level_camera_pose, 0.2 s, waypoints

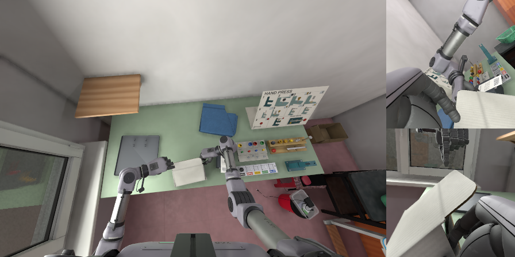R 61 881 91, -31 80 -51, -95 -24 20, 0, tips 15 39 122, 21 51 124, 5 45 63, -12 43 56, -28 40 50. L -127 766 62, 44 88 17, -83 47 -29, 4, tips 15 -33 124, 22 -60 125, 5 -43 74, -11 -40 66, -27 -38 59. Base. Head 0 69. Camera 986, 0 93 36, 100 0 0
R515720273469580449405476520000t500500500i500500500m500500500r500500500l500500500 L468691265544588517417547471004t500500500i500500500m500500500r500500500l500500500 B500500500 E500500

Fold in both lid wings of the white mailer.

R515721272469580449405476520000t503510497i499490496 L480691265546584528417552479004
